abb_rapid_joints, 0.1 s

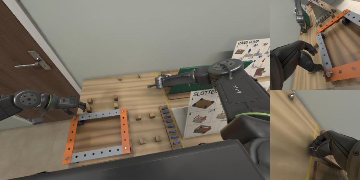R joints 79 36 -125 83 30 -57 96, 580 -278 14, 0 -27 -96, 97 -24 7, 13, tips 12 27 105, 20 51 106, 5 52 105, -8 34 55, -18 33 50. L joints 95 80 -119 121 108 -41 -50, 380 247 152, 0 -1 -100, -26 97 -1, 40, tips 13 -13 105, 20 -65 105, 6 -66 106, -9 -33 55, -18 -33 50. Torso joints 783. Base. Head -9 54. Camera 125 -10 643, 57 -9 -81, -15 -99 0
T_ROB_R: MoveAbsJ [79.1,36.1,-124.8,82.8,30.1,-56.8,95.8], vmax, fine, tool0;
T_ROB_R: g_MoveTo 12.5;
T_ROB_R: Set_thumb [11.9,26.6,104.7];
T_ROB_R: Set_index [20.0,51.5,105.6];
T_ROB_R: Set_middle [5.3,52.1,105.3];
T_ROB_R: Set_ring [-8.2,33.8,55.3];
T_ROB_R: Set_little [-18.3,32.5,50.1];
T_ROB_L: MoveAbsJ [95.2,80.4,-118.6,121.4,107.6,-40.6,-49.7], vmax, fine, tool0;
T_ROB_L: g_MoveTo 39.9;
T_ROB_L: Set_thumb [12.7,-13.3,104.5];
T_ROB_L: Set_index [19.9,-65.5,105.0];
T_ROB_L: Set_middle [5.8,-66.0,105.6];
T_ROB_L: Set_ring [-8.7,-33.4,55.1];
T_ROB_L: Set_little [-18.0,-33.2,49.9];
Set_torso [783.1];
Set_base [0.0,0.0,0.0];
Set_head [-8.6,54.4];

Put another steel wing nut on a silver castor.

T_ROB_R: MoveAbsJ [79.0,36.0,-124.9,82.8,29.9,-56.8,96.0], vmax, fine, tool0;
T_ROB_R: g_MoveTo 0.2;
T_ROB_R: Set_thumb [13.4,39.9,100.2];
T_ROB_R: Set_index [19.1,45.4,102.8];
T_ROB_R: Set_middle [4.6,43.9,102.6];
T_ROB_R: Set_ring [-8.2,33.8,52.8];
T_ROB_R: Set_little [-17.3,33.5,48.1];
T_ROB_L: MoveAbsJ [95.2,80.4,-118.6,121.5,107.5,-40.6,-49.7], vmax, fine, tool0;
T_ROB_L: g_MoveTo 40.1;
T_ROB_L: Set_thumb [12.4,-13.3,104.6];
T_ROB_L: Set_index [19.8,-65.8,105.0];
T_ROB_L: Set_middle [5.8,-65.9,105.6];
T_ROB_L: Set_ring [-8.4,-33.5,55.0];
T_ROB_L: Set_little [-17.5,-33.5,49.1];
Set_base [0.1,-0.1,0.0];
